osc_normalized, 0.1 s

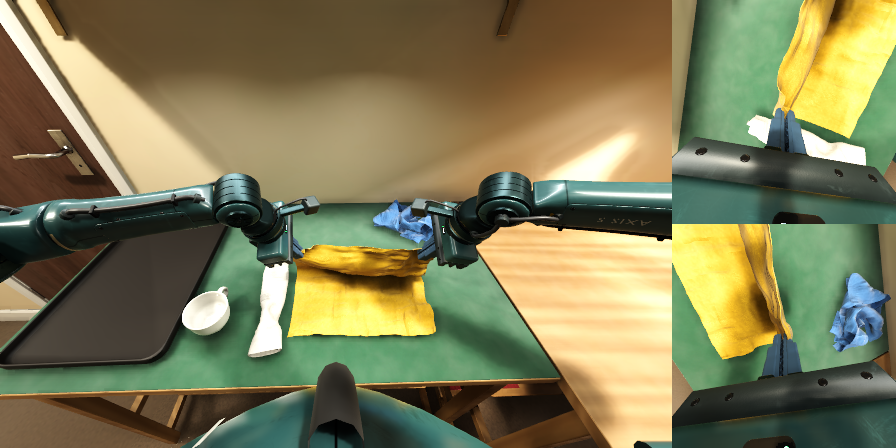R 458 -192 938, 36 20 -91, 93 -8 35, 2. L 463 86 937, 36 -26 -89, -93 -10 -35, 2. Base. Head 0 40. Camera 114 1 1309, 77 0 -64, 0 -100 0

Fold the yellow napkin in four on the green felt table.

[-0.050, 0.000, -0.017, 0.000, -0.026, -0.006, 1.00, -0.049, -0.005, -0.018, 0.001, -0.025, 0.007, 0.99, 0.000, 0.000, 0.000, 0.000, 0.000]
